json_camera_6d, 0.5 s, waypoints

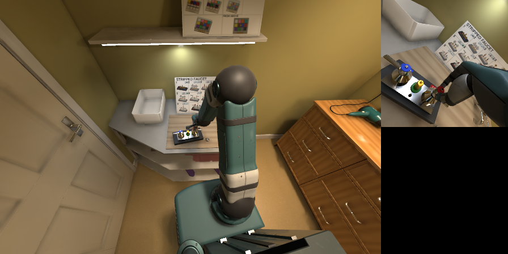R 30 0 889, -2 61 79, -17 -78 60, 8, tips 15 29 125, 16 60 126, 7 45 63. Base. Head -12 52. Camera 821, 0 -62 -78
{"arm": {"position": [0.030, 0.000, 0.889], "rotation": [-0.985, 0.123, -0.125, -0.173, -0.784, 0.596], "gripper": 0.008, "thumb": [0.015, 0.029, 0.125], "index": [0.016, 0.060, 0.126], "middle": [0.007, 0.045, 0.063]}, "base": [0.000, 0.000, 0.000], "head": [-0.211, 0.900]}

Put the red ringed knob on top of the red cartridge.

{"arm": {"position": [0.031, 0.004, 0.894], "rotation": [-0.987, 0.106, -0.123, -0.159, -0.787, 0.596], "gripper": 0.000, "thumb": [0.016, 0.040, 0.122], "index": [0.016, 0.051, 0.124], "middle": [0.007, 0.045, 0.062]}, "base": [0.000, 0.000, 0.000], "head": [-0.211, 0.900]}
